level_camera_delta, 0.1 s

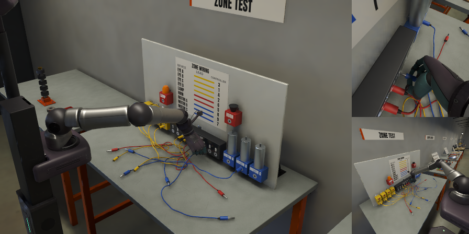R 100 1026 1649, 8 89 44, 61 31 -73, 4, tips 17 33 107, 18 57 109, 7 45 63, -10 44 56, -22 42 51. Base. Camera 1077, -1 45 89, 100 2 0

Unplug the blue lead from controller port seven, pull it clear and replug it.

R506500507500500500496t501514492i504483488m500500500r500500500l500500500 B500500500
